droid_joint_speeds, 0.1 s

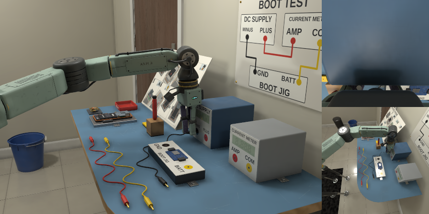R joints -45 99 88 61 -96 -92 -17, 873 154 44, 7 0 -100, -1 -100 0, 20. Torso joints 573. Base. Camera 416 -742 408, 35 90 -27, 93 -37 -1

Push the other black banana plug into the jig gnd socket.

[0.00, 0.00, 0.00, 0.00, 0.00, 0.00, 0.00, 0.78, 0.000, 0.000, 0.000, 0.00]
